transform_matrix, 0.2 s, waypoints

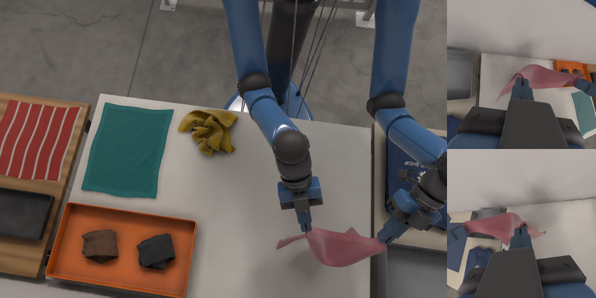R 727 55 1212, 63 34 -70, 23 -94 -25, 3. L 729 247 1213, 63 -34 -70, -23 -94 26, 3. Base. Camera 833 -123 2039, -31 -6 -95, -14 99 -1
right matrix: 0.745 0.232 0.626 0.727 0.005 -0.939 0.343 0.055 0.667 -0.252 -0.701 1.212; gripper: 0.003
left matrix: 0.745 -0.225 0.628 0.729 0.007 -0.939 -0.345 0.247 0.667 0.262 -0.697 1.213; gripper: 0.003
base: 0.000 0.000 0.000

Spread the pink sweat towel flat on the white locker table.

right matrix: 0.744 0.234 0.625 0.727 0.005 -0.939 0.345 0.055 0.668 -0.254 -0.700 1.212; gripper: 0.000
left matrix: 0.744 -0.227 0.629 0.729 0.005 -0.939 -0.345 0.247 0.668 0.260 -0.697 1.213; gripper: 0.000
